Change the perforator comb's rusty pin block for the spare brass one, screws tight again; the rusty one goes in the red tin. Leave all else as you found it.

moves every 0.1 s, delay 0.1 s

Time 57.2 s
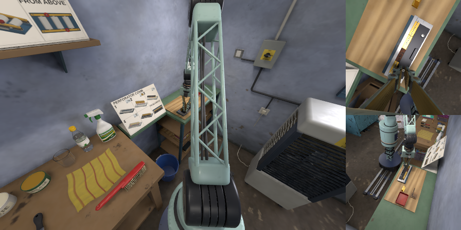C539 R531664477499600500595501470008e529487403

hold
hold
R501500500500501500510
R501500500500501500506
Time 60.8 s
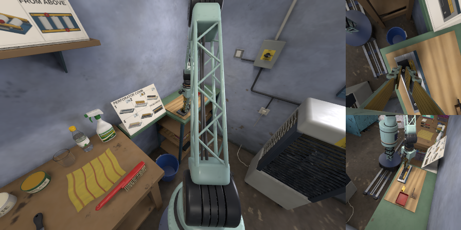C539 R531664477500600500470500595015e529487403

R500501500500541500500
R500500500500540500500
R500500500500540500500
R500500500500540500500
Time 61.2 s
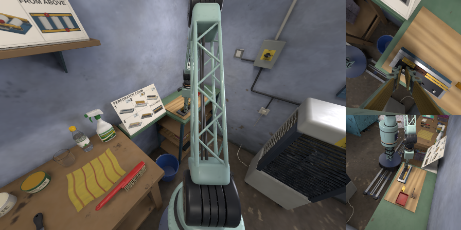C539 R531664477500600500531500595015e529487403

R500500500500540500500
R500500500500540500500
R500500500500540500500
R500500500500540500500
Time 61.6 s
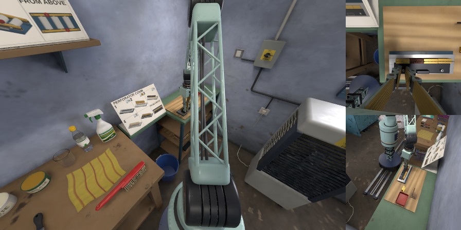C539 R531664477500600500580500559015e529487403

R500500500500531500500
R500500500501514500500
R500500500500503500500
R500500500500500500500
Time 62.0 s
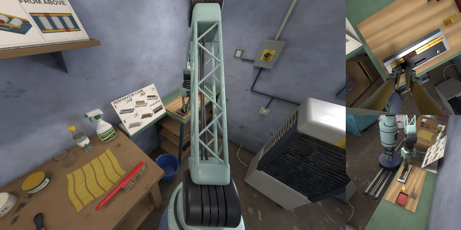C539 R531664476500600500598500520015e529487403

hold
R500500500500499500485
hold
R500500500500500500500
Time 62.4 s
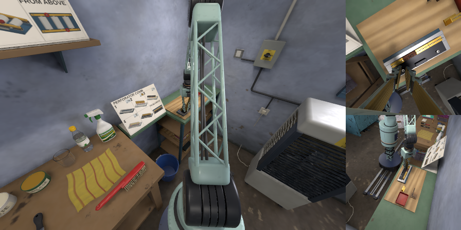C539 R531664477500600500598500520015e529487403

hold
hold
hold
R500500500500491500500
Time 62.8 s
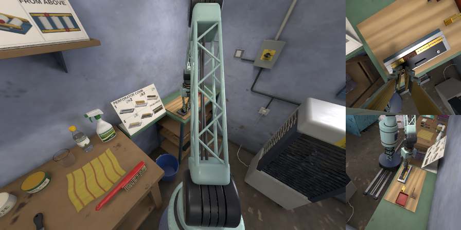C539 R531664477500600500598500520009e529487403

R500500500500474500500
R500500500500463500500
R501500500500460500500
R501500500500460500500
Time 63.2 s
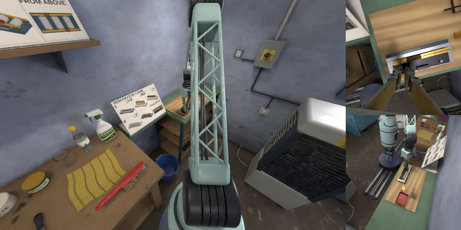C539 R531664477500600500586500551008e529487403

R500500500500460500500
R500500500500460500500
R500500500500460500500
R500500500500460500500
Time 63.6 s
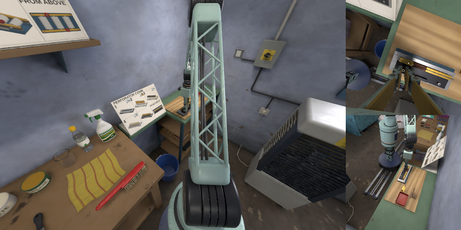C539 R531664477500600500540500591008e529487403

R500500500500460500500
R500500500500460500500
R500500500501460500500
R500500500500460500500
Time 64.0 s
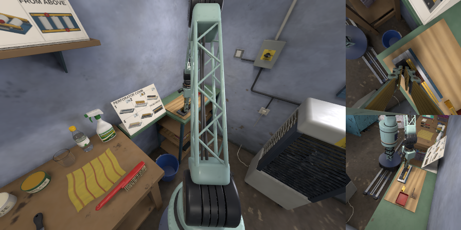C539 R531664477500600500480500598008e529487403

R500500500500460500500
R500500500500460500500
R500500500500460500500
R500500500500460499500
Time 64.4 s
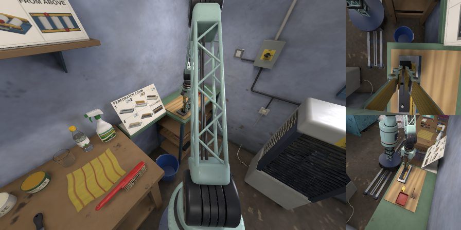C539 R531664477500600500427500568008e529487403

R500500500500459499500
R500500500500460500500
R501500500500460501500
R501500500500460500500
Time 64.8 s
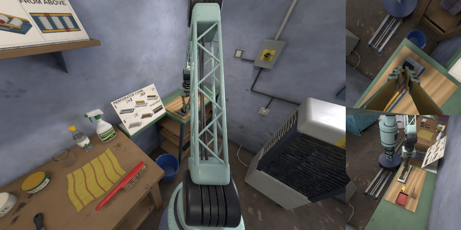C539 R531664477500600500401500513008e529487403

R501500500500460499500
R500500500500460499500
R500500500500460500500
R500500500500460500500
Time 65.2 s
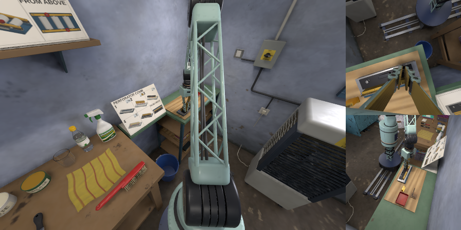C539 R531664477500600500412500453008e529487403

R501500500500460500500
R501500500500460500500
R501500500500460500500
R501500500500460499500
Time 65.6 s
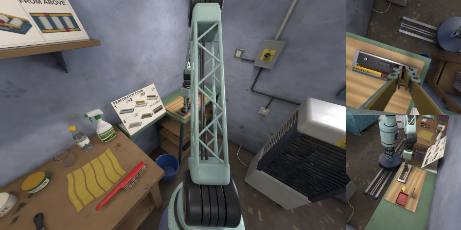C539 R531664477499600500455500411008e529487403

R501500500500460499500
R500500500500460500500
R501500500500460500500
R501500500500460500500
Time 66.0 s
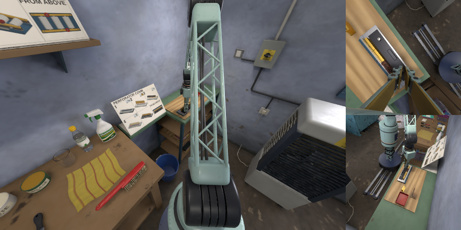C539 R531664477500600500515500401008e529487403

R501500500500460499500
R501500500500460500500
R501500500500460500500
R501500500500460500500
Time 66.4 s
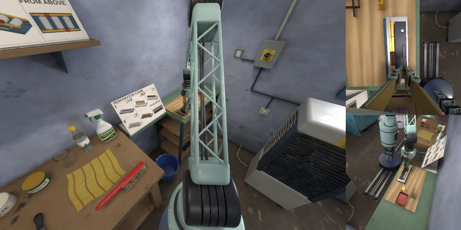C539 R531664477500600500569500428008e529487403

R500500500501461499500
R501500500501473500500
R501500500500490500500
hold
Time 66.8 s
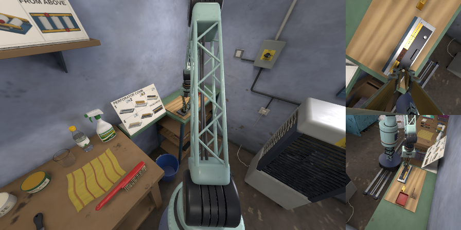C539 R531664477500600501597500474008e529486403

hold
R500500500500500499510
R500500500500500500505
hold
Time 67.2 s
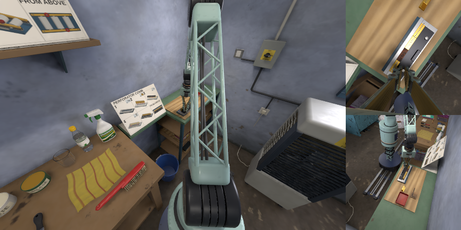C539 R531664477500600500597500475008e529487403

hold
R500500500500507500500
R500500500500523500500
R500500500500536500500
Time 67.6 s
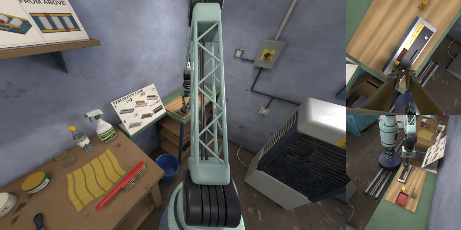C539 R531664477500600500596500471014e529487403

R500500500500540500500
R500500500500540500500
R500500500500540500500
R500500500500540500500
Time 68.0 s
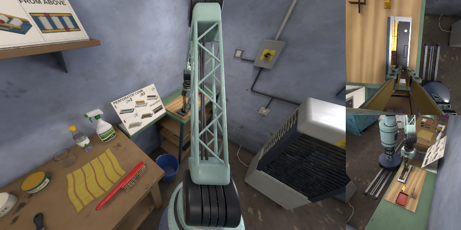C539 R531664477500600500565500424014e529487403

R500500500500540500500
R500500500500540500500
R500500500500540500500
R500500500500540500500
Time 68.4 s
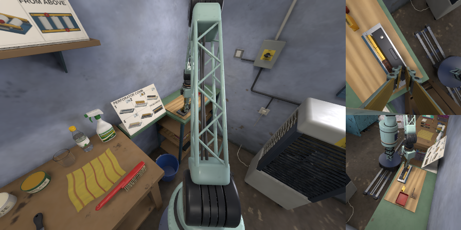C539 R531664477500600500509500400014e529487403

R500500500499540500500
R500500500499540500500
R500501500500540500500
R500500500500540500500
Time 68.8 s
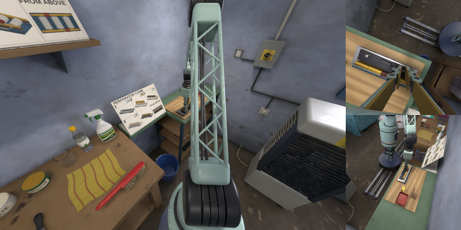C539 R531664477500600500449500414014e529487403

R500500500500540500500
R500500500500540500500
R500500500500540500500
R500500500500540500500
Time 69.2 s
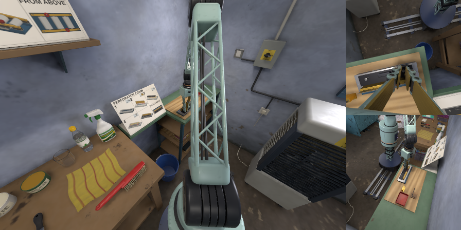C539 R531664477500600500409500459014e529487403

R500500500500540500500
R500500500500540500500
R500500500500540500500
R500500500500540500500
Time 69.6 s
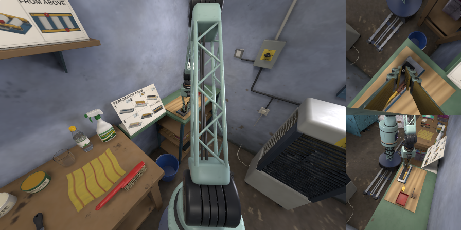C539 R531664477500600500402500520014e529487403

R500500500500540500500
R500500500500540500500
R500500500500540500500
R500500500500541500500
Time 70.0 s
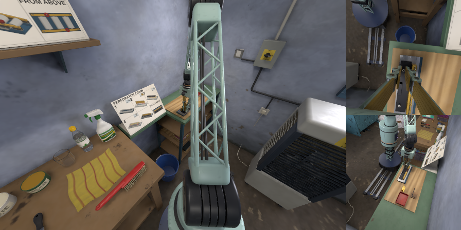C539 R531664477500600500431500573014e529487403

R500500500500541500500
R500500500500540500500
R500500500500539500500
R500500500500540500500
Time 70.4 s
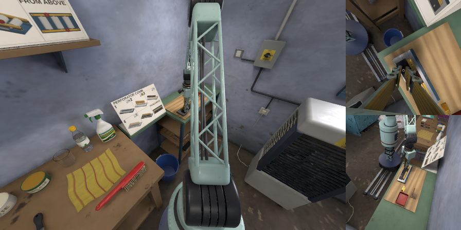C539 R531664477500600500487500599014e529487403

R500500500500540500500
R500500500500540500500
R500500500500540500500
R500500500500540500500
